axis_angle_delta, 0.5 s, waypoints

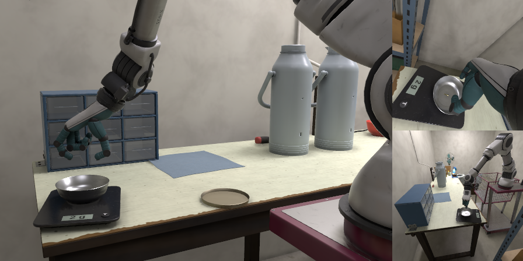R 567 -685 113, 0 0 -100, 91 -42 0, 32, tips 16 15 109, 15 79 110, 7 44 74, -10 40 66. Camera 684 160 326, -42 -89 -17, -91 42 0

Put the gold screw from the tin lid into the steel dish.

position: -1.4 2.6 5.0; rotation: 0.91 0.42 -0.01 0.2; gripper: 3.2; thumb: 0.0 -0.1 0.0; index: 0.0 0.0 0.0; middle: 0.0 0.0 0.0; ring: 0.0 0.0 0.0
